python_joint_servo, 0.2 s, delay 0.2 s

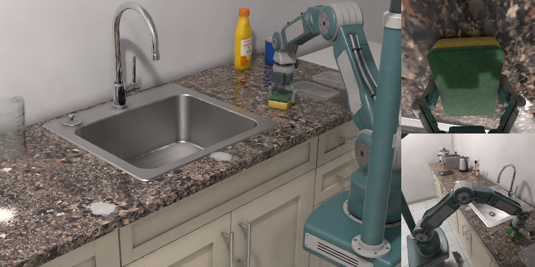R joints 27 38 81 0 61 45, 542 -263 924, 0 1 -100, -95 -31 0, 64. Base. Camera -708 1372 1734, 64 -64 -41, -71 -70 0
arm.servo_j([0.470, 0.669, 1.420, 0.008, 1.058, 0.779])
arm.gripper.move(0.064)
base.move(0.000, 0.000, 0.000)

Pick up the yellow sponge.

arm.servo_j([0.470, 0.668, 1.418, 0.008, 1.061, 0.779])
arm.gripper.move(0.056)
